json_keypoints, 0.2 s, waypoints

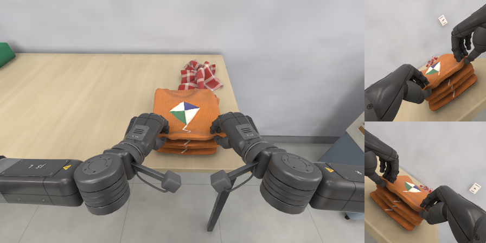R 481 -92 89, 52 21 -83, 81 18 56, 4, tips 16 36 125, 22 56 126, 4 56 126, -12 54 122, -28 56 109. L 480 52 86, 53 -20 -83, -81 17 -56, 7, tips 17 -36 124, 20 -58 126, 3 -57 125, -13 -56 122, -28 -58 109. Base. Head 0 35. Camera 169 0 456, 70 0 -71, 0 -100 0
{"right": {"points": [417.8, -116.4, 188.1, 470.8, -93.8, 82.1, 490.6, -89.3, 95.8], "thumb": [15.8, 36.5, 124.6], "index": [22.1, 56.3, 126.4], "middle": [4.0, 55.6, 126.0], "ring": [-12.3, 54.4, 121.5], "little": [-28.1, 55.6, 109.3]}, "left": {"points": [417.1, 75.5, 185.8, 469.2, 53.9, 79.0, 491.1, 49.3, 94.0], "thumb": [16.8, -35.7, 124.3], "index": [20.4, -58.3, 125.8], "middle": [3.2, -57.2, 125.2], "ring": [-12.5, -56.0, 121.5], "little": [-27.8, -57.8, 109.5]}, "base": [0.0, 0.0, 0.000], "head": [0.002, 0.618]}

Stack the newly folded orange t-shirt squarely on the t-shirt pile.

{"right": {"points": [413.3, -116.7, 192.0, 461.7, -94.7, 83.3, 487.0, -89.1, 100.1], "thumb": [14.8, 32.5, 123.6], "index": [19.1, 63.3, 123.4], "middle": [4.9, 63.6, 124.0], "ring": [-12.3, 61.4, 121.5], "little": [-28.1, 61.6, 109.3]}, "left": {"points": [412.6, 75.2, 189.7, 458.4, 54.5, 79.1, 489.2, 48.1, 99.4], "thumb": [13.8, -27.8, 124.3], "index": [21.4, -65.3, 124.8], "middle": [5.2, -66.2, 125.2], "ring": [-12.5, -64.0, 121.5], "little": [-27.8, -63.8, 109.5]}, "base": [0.3, 0.1, 0.000]}
